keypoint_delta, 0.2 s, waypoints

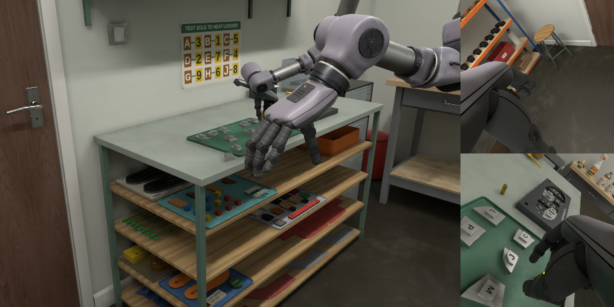R 139 459 1671, 0 100 5, 63 -4 78, 14, tips 15 26 125, 22 67 126, 5 44 74, -11 40 66, -27 37 59. L 93 256 646, 0 100 0, 95 0 31, 96, tips 15 12 123, 26 -105 124, 5 -106 125, -16 -106 122, -40 -102 103. Base. Camera 1389, 0 35 94, 100 -1 0

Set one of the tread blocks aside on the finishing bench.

R465505496505500506507500491t500500500i500500500m500501500r500500500l500500500 L500500500500500500500500500 B500500500
